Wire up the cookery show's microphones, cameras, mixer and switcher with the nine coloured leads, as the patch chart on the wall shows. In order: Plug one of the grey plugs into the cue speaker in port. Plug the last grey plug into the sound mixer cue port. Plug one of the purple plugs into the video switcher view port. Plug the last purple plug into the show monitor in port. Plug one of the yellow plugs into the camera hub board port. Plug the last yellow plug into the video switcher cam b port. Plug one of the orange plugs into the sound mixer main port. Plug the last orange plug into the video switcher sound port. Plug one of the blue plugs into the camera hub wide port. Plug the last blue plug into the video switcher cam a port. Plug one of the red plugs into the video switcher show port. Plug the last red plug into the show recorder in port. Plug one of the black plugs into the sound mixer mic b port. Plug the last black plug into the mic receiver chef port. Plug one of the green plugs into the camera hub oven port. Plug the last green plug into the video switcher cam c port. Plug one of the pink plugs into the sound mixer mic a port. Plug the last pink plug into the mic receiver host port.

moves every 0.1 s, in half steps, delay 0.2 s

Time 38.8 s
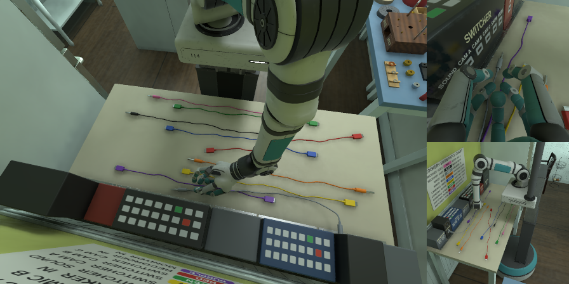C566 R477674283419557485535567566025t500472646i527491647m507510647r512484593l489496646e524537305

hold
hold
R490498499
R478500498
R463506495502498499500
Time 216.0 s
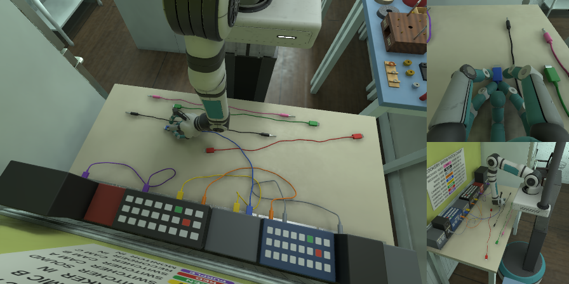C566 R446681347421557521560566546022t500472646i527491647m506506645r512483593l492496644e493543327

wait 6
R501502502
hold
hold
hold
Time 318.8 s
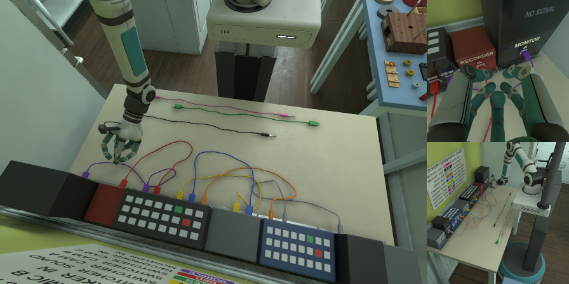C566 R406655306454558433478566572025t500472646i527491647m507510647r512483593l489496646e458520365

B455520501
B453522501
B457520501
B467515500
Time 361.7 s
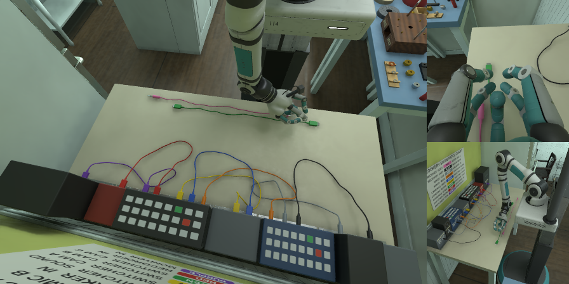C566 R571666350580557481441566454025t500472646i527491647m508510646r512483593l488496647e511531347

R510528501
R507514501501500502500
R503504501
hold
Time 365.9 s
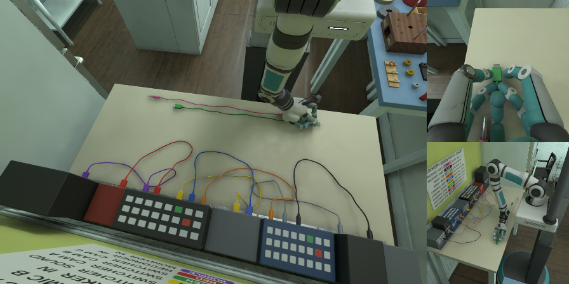C566 R587679349573567485435560453022t500472646i527491647m504506645r512483593l491497645e533537334

R461456476498520496500m491493493l510505493
R444466465498528496500m491492492
R435476456497534495500l510505493
R431482453495538496500
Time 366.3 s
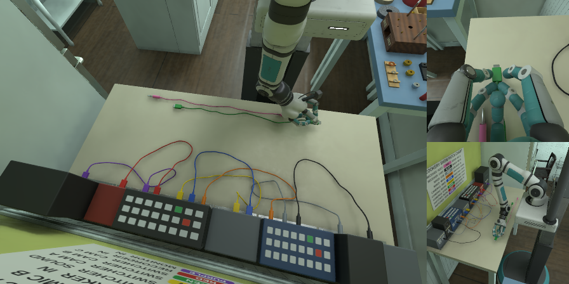C566 R581669345572566476431561460022t500472646i527491647m504506645r512483593l491497644e525528340

R430484452495538496500
R430484452497538495500
R430482452495538496500
R430482452495538496500
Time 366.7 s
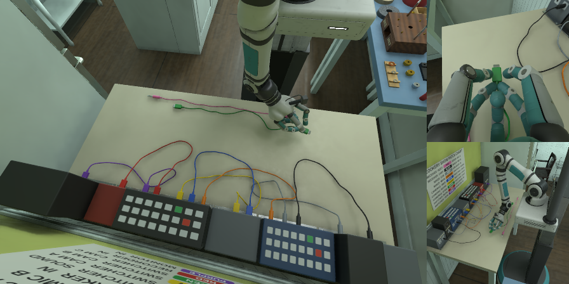C566 R564665332563562454425563481021t500472646i527491647m504506645r512483593l491497644e515526347

R430484452495538496500
R430486452495538496500
R432488451496538497500
R432494451499538498500
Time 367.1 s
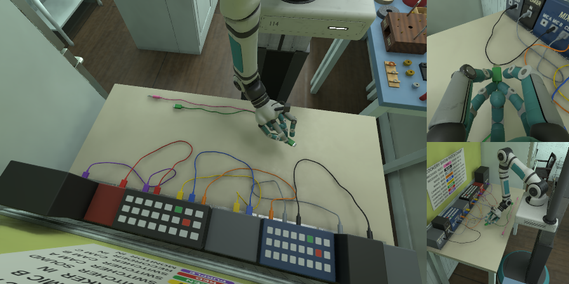C566 R550662322552559438424565499021t500472646i527491647m504506645r512483593l491497644e510524352

R432498451499538498500
R432500451498538501500
R434502450498538501500
R434504450500538500500
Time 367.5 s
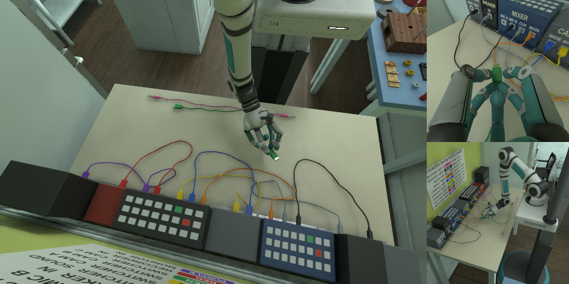C566 R533661309531557424428566521021t500472646i527491647m504506645r512483593l491497644e510524352

R433504448500538500500
R433502448501540502500
R434504450501540502500
R436504451499538503500
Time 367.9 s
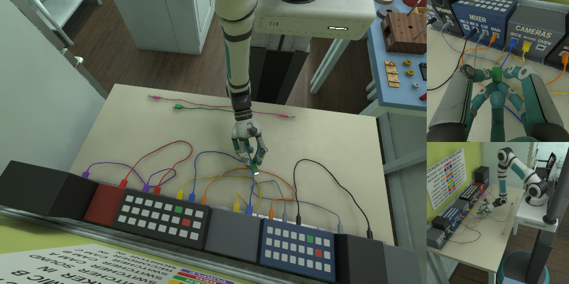C566 R519662299511557419436567538021t500472646i527491647m504506645r512483593l491497644e512524349

R441504450499534503500
R453508455500528500500
R464512460500520500500
R477516467501510502500
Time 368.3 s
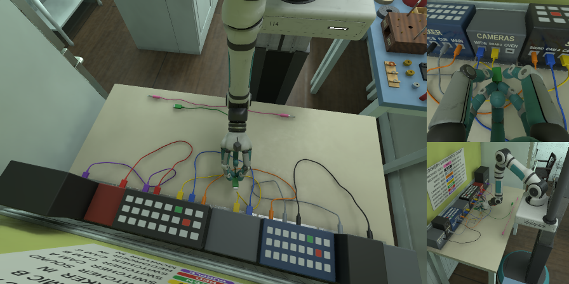C566 R505663288489557419448566553021t500472646i527491647m504506645r512483593l491497644e516526346

R487516473501504502500
R496514480
R499510485
R499506494
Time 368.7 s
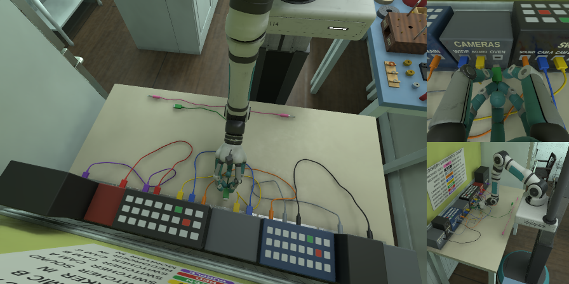C566 R500667280484557420451566557021t500472646i527491647m504506645r512483593l491497644e518530343

R499502498
hold
hold
hold
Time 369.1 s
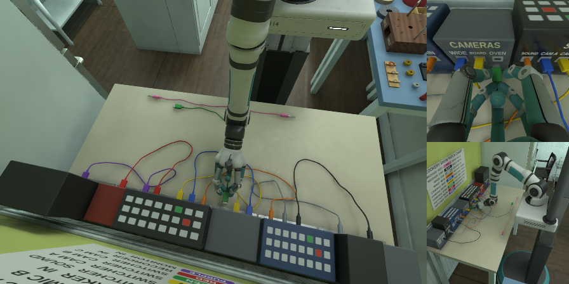C566 R500668279484558420451566557021t500472646i527491647m504506645r512483593l491497644e518532342

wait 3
R499498498502502499500
R499498494504504498500
R498498488504506495500
R497498486506508494500
R497496486505508497500
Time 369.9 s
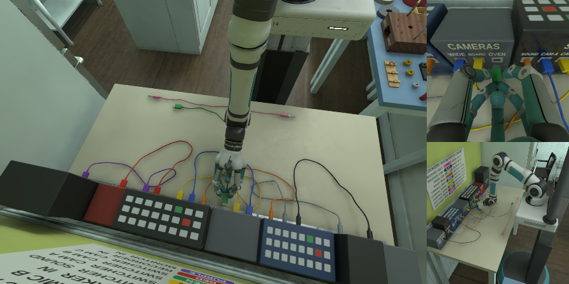C566 R500668277483560422454566560021t500472646i527491647m504506645r512483593l491497644e519531342

R497496486504506498500
R498496488
R498496492
R498496492
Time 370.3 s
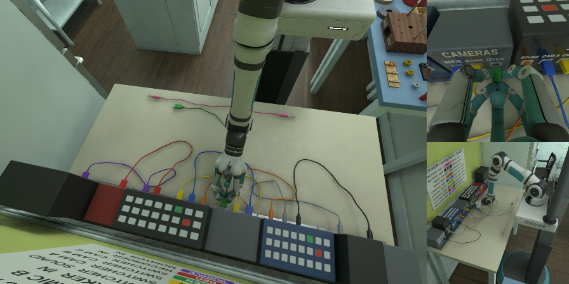C566 R499668274481562424458565564021t500472646i527491647m504506645r512483593l491498644e521530341

hold
hold
R497496495
hold
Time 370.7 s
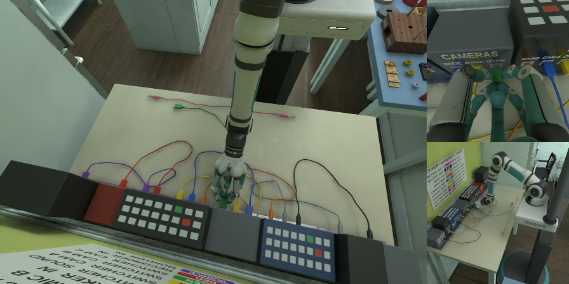C566 R499668273481563424458564564022t500472646i527491647m504507645r512483593l491499644e521530341

hold
R498496492
R497496490
R495496487
R495494482
R495494478
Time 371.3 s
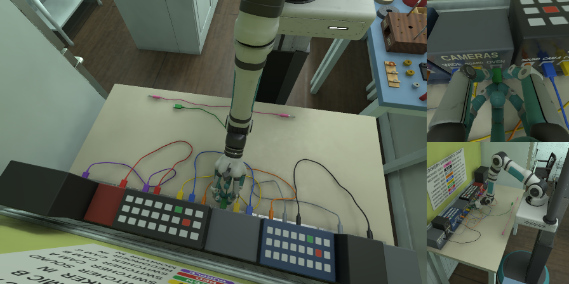C566 R499668273481563425458564564022t500472646i527491647m503508645r512483593l490500644e521530341

R495492478
R495496482
hold
R495496487
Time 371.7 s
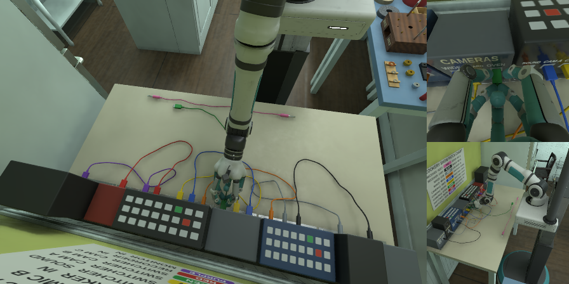C566 R499668271481563425458564565023t500472646i527491647m502509645r512483593l489501644e522530341

R497498490
R498498496
R499500503
R500500504
R500498504
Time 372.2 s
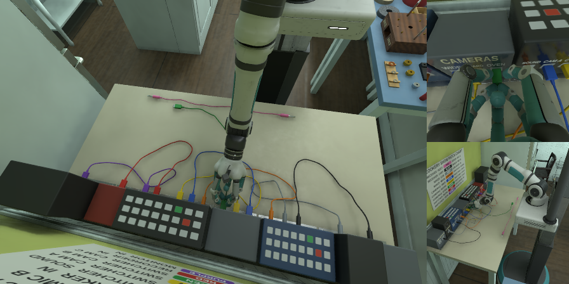C566 R499668272481563425458564564022t500472646i527491647m503508644r512483593l490500644e522530341

R500498504
Rm491492493l510505494
Rm491493493l509505494
hold
hold
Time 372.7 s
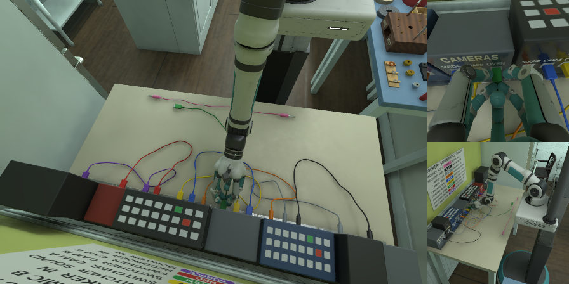C566 R499668272481562424458565564022t500472646i527491647m504506644r512483593l491498644e521530341

hold
R500498504
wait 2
Rm504506501l495498500
Rl493498500
hold
Rm504504502l496499501
Rm501500501l501500502
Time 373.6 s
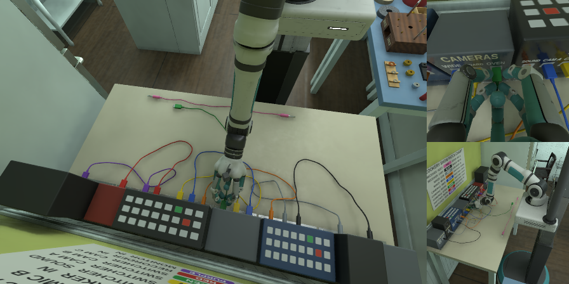C566 R499668272481562424458565564025t500472646i527491647m507510645r512483593l487497644e521530341

Rm500499501l504501501
Rm499498501
Rl502500501
Rm499499500
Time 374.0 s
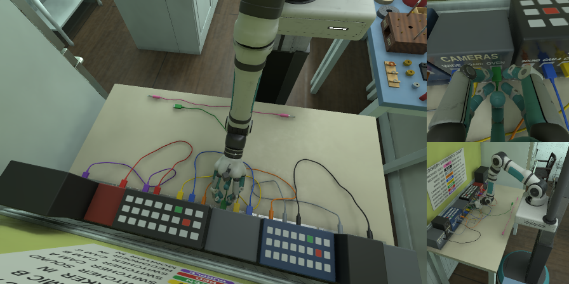C566 R499668272481562424458565564026t500472646i527491647m508511646r512483593l487496646e521530341

Rm499499500
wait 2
R500490504
R500482509
R499474519500504500500
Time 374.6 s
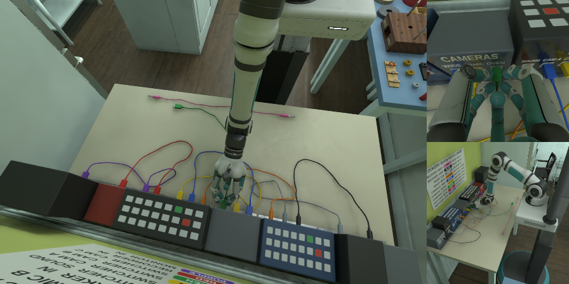C566 R499667272481562424458565564025t500472646i527491647m507510647r512483593l488496647e521529341

R498470530500508500500
R494474547498516501500
R487482564499526503500
R481490574499532503500
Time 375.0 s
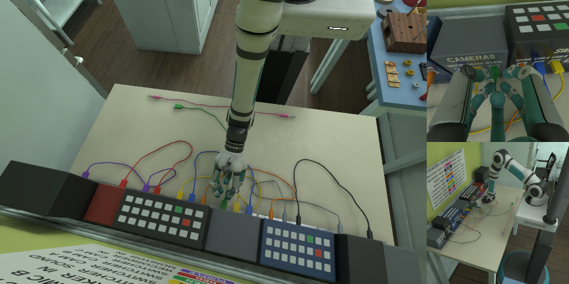C566 R498662279476562425462565566025t500472646i527491647m507510647r512483593l488496647e522523344

R480494580499534503500
R477498583497536504500
R477498583497538504500
R477498583497538504500
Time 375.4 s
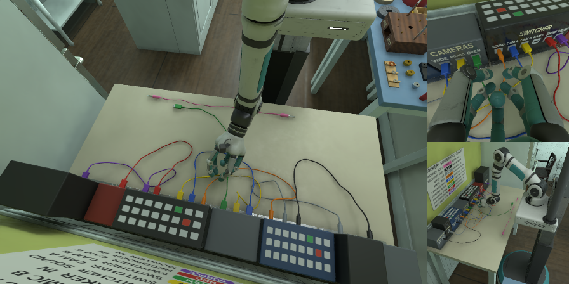C566 R493661295457561433478565573025t500472646i527491647m507510647r512483593l488496647e523521345

R477498583497538504500
R475498584499538503500
R475498584499538503500
R475500584499538503500
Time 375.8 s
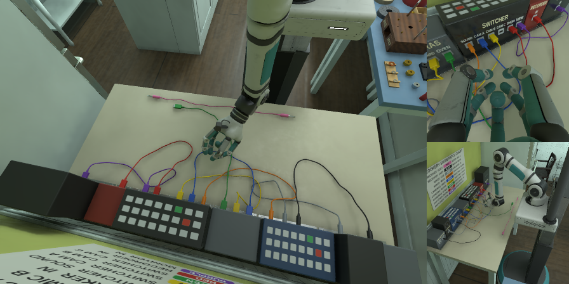C566 R488660314439559446497566575025t500472646i527491647m507510647r512483593l488496647e524522344

R475504584499538503500
R475506582501538502500
R475506582501538502500
R476506581500538500500
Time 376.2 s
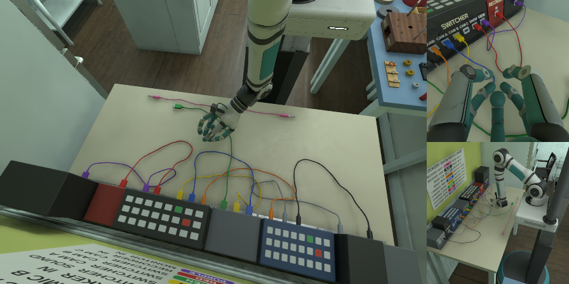C566 R482661332426558465517566573025t500472646i527491647m507510647r512483593l488496647e523524344

R476508581500538500500
R475508582500538500500
R475508582500538500500
R474506581501538502500
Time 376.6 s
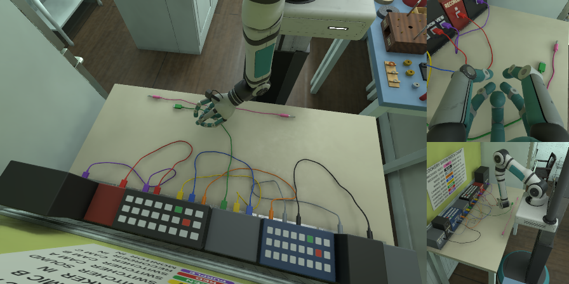C566 R477663350420558486536566566025t500472646i527491647m507510647r512483593l488496647e519526344

R474506578501536502500
R475512571500532500500
R474520560500526500500
R475530541500518500500
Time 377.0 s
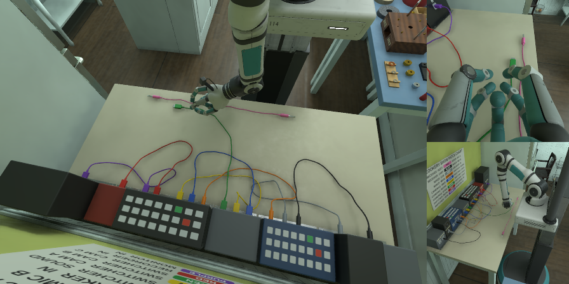C566 R471665367419558507552566554025t500472646i527491647m507510647r512483593l488496647e512528348

R477534524500510500500
R482530512
R488522507
R495512503
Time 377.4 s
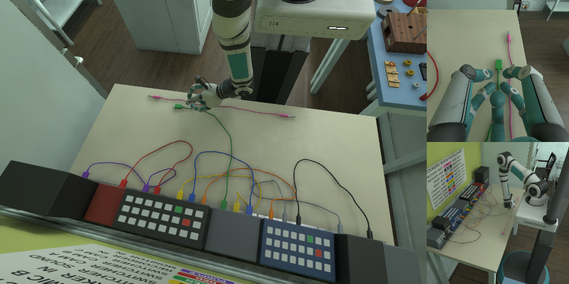C566 R466671373420558515556566549025t500472646i527491647m507510647r512483593l488496647e505535350

hold
hold
hold
hold
R490498503501500497500
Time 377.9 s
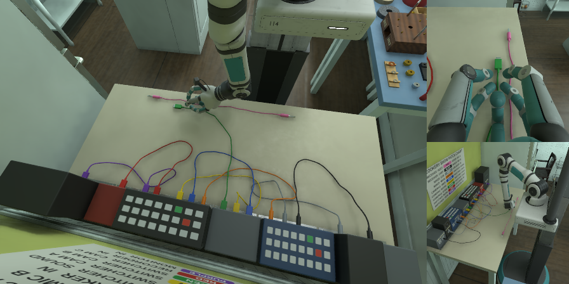C566 R465673373420558514556566549025t500472646i527491647m507510647r512483593l488496647e504537350

R478500505500502496500
R464504509498502492500
R456508511498502488500
R456516511498502488500
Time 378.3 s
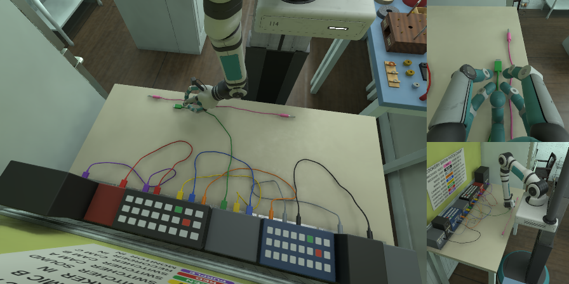C566 R461674374422560515559565549025t500472646i527491647m507510647r512483593l488496647e500535354

R465522510497500490500
R479524507498500492500
R490520503
R498514501
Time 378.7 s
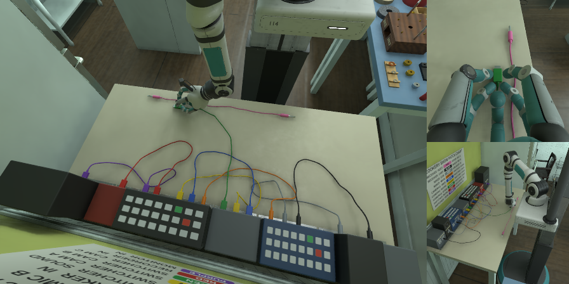C566 R453678376427566515564560547025t500472646i527491647m507510647r512483593l488496647e493535361

R501508502
hold
Rm499503500l498503501
Rm498505501l497504502
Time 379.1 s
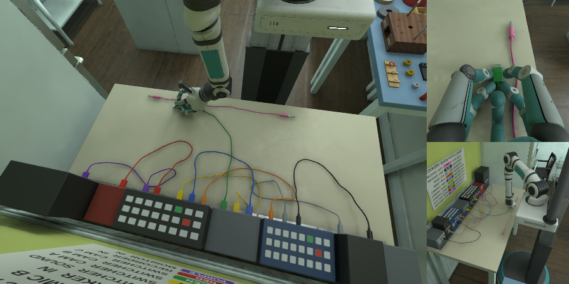C566 R453680376427567515564560547025t500472646i527491647m508509646r512483593l490496646e492537361

Rm497507501l496505502
R499502503m496508502l494506502
Rm491497498l504507498
Rm490490491l513507491
hold
Rm493495494l508505494
Rm493496495l506506495
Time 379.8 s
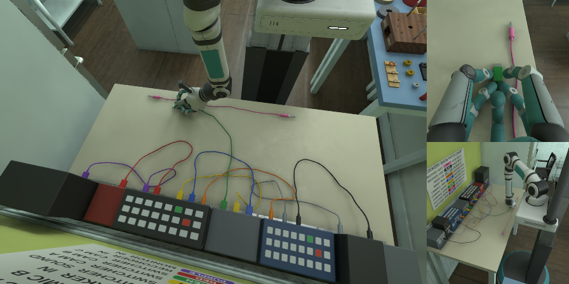C566 R453681376427567515564560547022t500472646i527491647m506507645r512483593l493497645e492538361

Rm492497496l505505496
Rl505505497
Rm493497496l504505497
hold
Rm493497497
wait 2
R501494502
R500484500
R501468497500498500500l506505496
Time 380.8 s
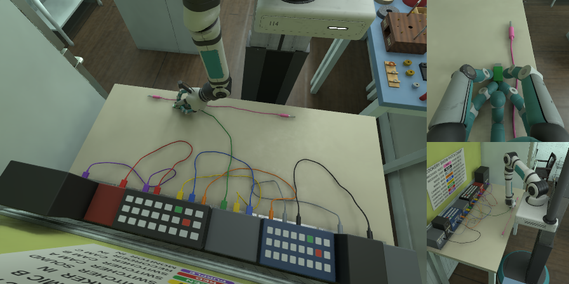C566 R453681376427567515564560547023t500472646i527491647m506507645r512483593l493497645e492537362

R502456495500496500500m493493494l509504494
R502452483499488503500m492492493l510505493
R502456467499480503500l511505492
R502466453498472505500
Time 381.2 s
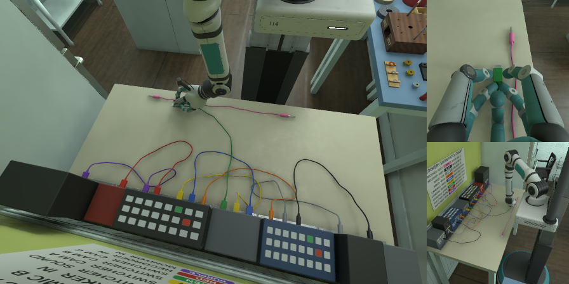C566 R453674374427567513563560549023t500472646i527491647m505508645r512483593l492498645e495529363

R501476444498466505500l511506492
R501482440498464505500
R501482440498462505500
R500482438498462505500
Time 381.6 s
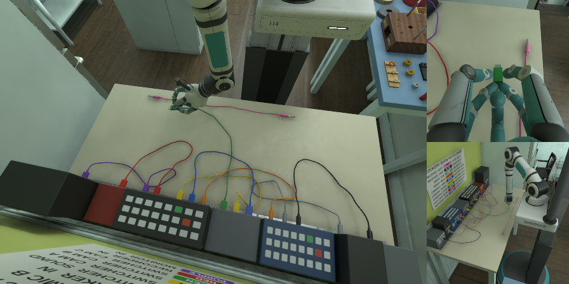C566 R453667363423564496549562561023t500472646i527491647m505507645r512483593l492498645e497525363

R500482438497462506500
R500482438497462506500
R500484441498462505500
R499486439498462505500
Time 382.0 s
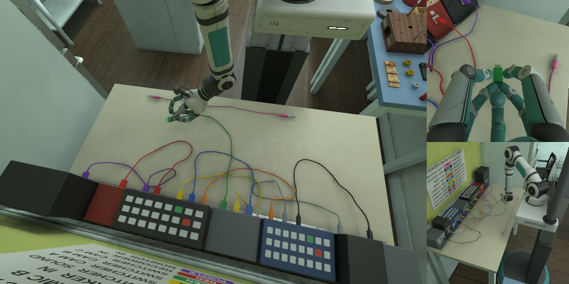C566 R453664348425561474528565571023t500472646i527491647m505507645r512483593l492498645e498524363

R499488439497462504500
R499492439496462502500
R499498439498460501500
R498502437500460500500
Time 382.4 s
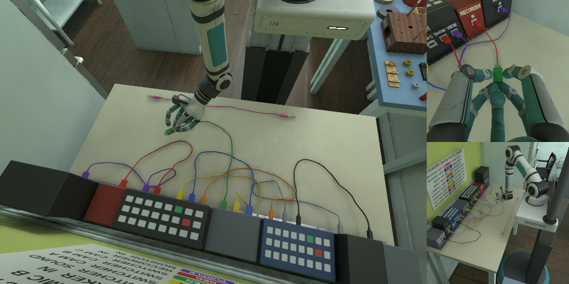C566 R453661334433558454505566575023t500472646i527491647m505507645r512483593l492498645e497523365

R498502437500462500500
R498502437500462500500
R498502437499462498500
R498504437499462498500
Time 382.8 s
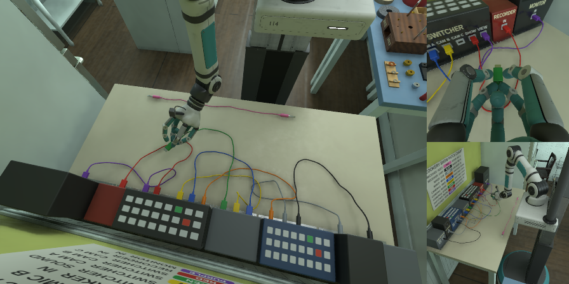C566 R453661320448558437483566574023t500472646i527491647m505507645r512483593l492498645e494525367

R498504437497462499500
R498504437498462501500
R497504440500464500500
R496508447499472498500
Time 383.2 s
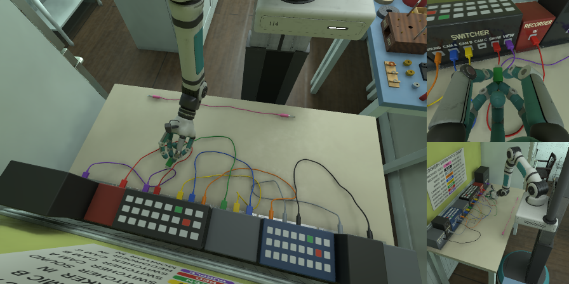C566 R453663305468557424463566565023t500472646i527491647m505507645r512483593l492498645e492528367

R496510455499482498500
R496514463500490500500
R496514472
R498514480
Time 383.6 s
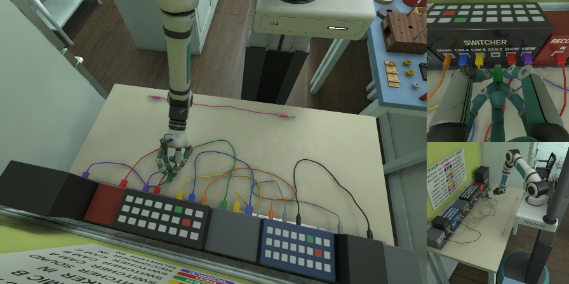C566 R452665294482557420452566558023t500472646i527491647m505507645r512483593l492498645e491534365

R499510485
R500504491
R501500497
hold
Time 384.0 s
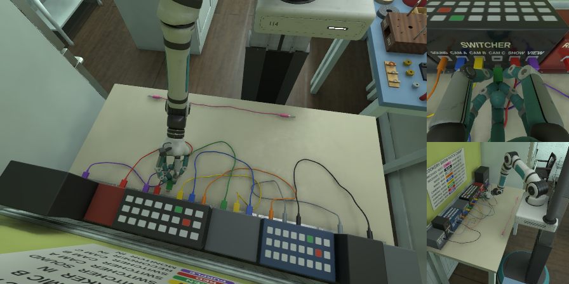C566 R451668289483557420452566558023t500472646i527491647m505507645r512483593l492498645e491537363

R501498502
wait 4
R503496501
hold
R503498501500498500500
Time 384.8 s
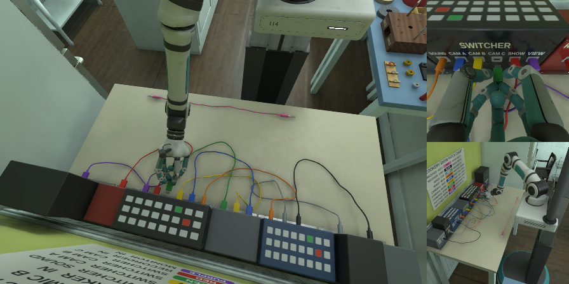C566 R451668289483557420452566558023t500472646i527491647m505507645r512483593l492498645e491537362

hold
hold
hold
hold
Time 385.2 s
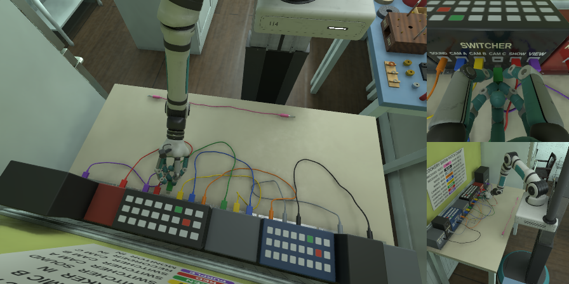C566 R451668289484557420452566557023t500472646i527491647m505507645r512483593l492498645e491537363

hold
R501498497502502499500
R501498493504502500500
R500496488507502501500
R500496484507502501500
R500496484506502499500
R500496484506502499500
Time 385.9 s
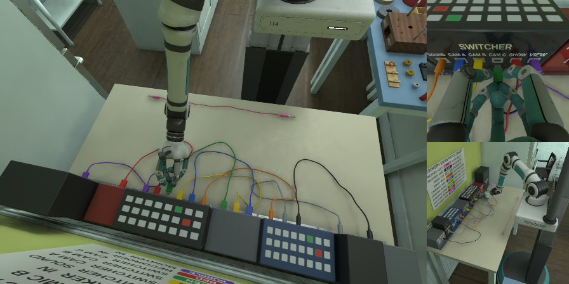C566 R451668286483561423453564561023t500472646i527491647m505507645r512483593l492498645e493536361

R499496487
R500496491
R498496492
hold
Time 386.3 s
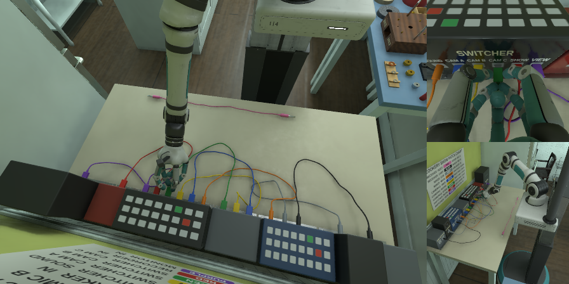C566 R451668284482563425454562563023t500472646i527491647m504508645r512483593l492499645e495536359

hold
R498496492m493491493l512504492
R499496489
R497496486l512503492
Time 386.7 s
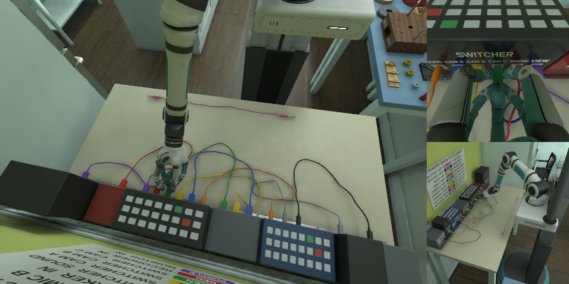C566 R450668283482564425454562563023t500472646i527491647m504509645r512483593l492500645e495536359

R498494483
R496492480
R495492478
R498496483
